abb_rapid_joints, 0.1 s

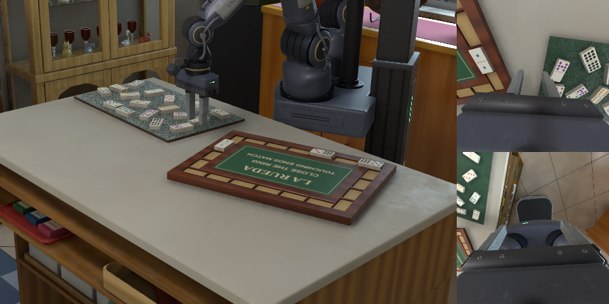R joints -52 16 -2 90 -12 89 52, 309 3 316, 0 0 -100, 0 -100 0, 110. L joints 69 10 17 111 -22 46 26, 255 507 63, -1 0 -100, 90 -44 0, 37. Torso joints 482. Base. Camera -447 2178 713, 32 -87 -38, -93 -35 3
T_ROB_R: MoveAbsJ [-52.3,15.9,-1.9,90.4,-12.1,89.4,52.2], vmax, fine, tool0;
T_ROB_R: g_MoveTo 110.0;
T_ROB_L: MoveAbsJ [68.5,10.0,17.2,111.0,-21.8,45.5,25.7], vmax, fine, tool0;
T_ROB_L: g_MoveTo 36.7;
Set_torso [481.5];
Set_base [0.0,0.0,0.0];

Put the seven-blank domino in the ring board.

T_ROB_L: MoveAbsJ [63.0,12.9,19.0,110.3,-25.8,45.9,28.6], vmax, fine, tool0;
